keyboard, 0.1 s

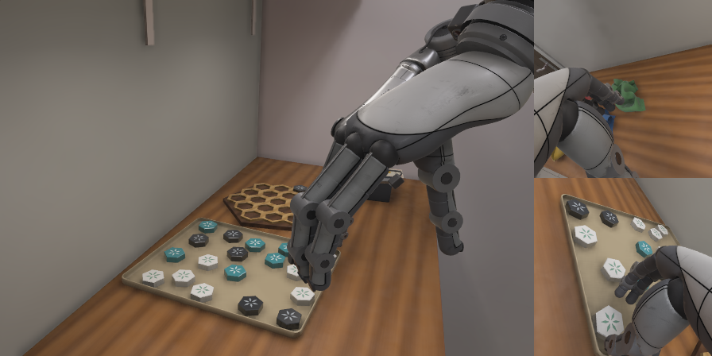R 151 468 836, 0 100 0, -91 0 -42, 49, tips 13 18 134, 26 83 135, 7 84 135, -11 44 71. L 93 162 293, 0 100 0, 95 0 32, 104, tips 9 10 133, 25 -112 135, 6 -113 135, -11 -113 131. Base. Camera 514, 2 36 93, 100 -4 0

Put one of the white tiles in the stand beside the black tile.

R> f4
